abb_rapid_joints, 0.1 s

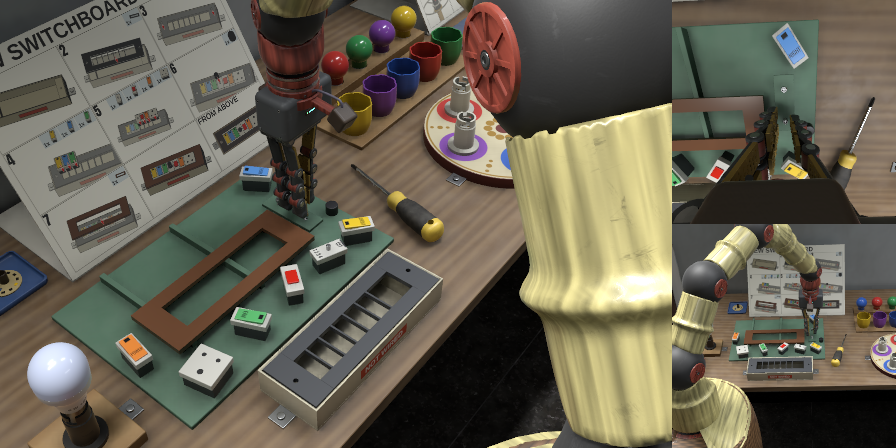R joints 26 39 27 73 1 40 -32, 628 -295 834, 0 1 -100, 9 -100 -1, 16. Torso joints 248. Camera 27 243 1533, 51 -52 -68, -72 -69 -1
MoveAbsJ [26.4,39.2,27.3,73.3,0.5,40.1,-31.8], vmax, fine, tool0;
g_MoveTo 16.5;
Set_torso [248.3];

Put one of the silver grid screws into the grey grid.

MoveAbsJ [26.5,39.4,27.4,73.1,0.5,39.9,-31.7], vmax, fine, tool0;
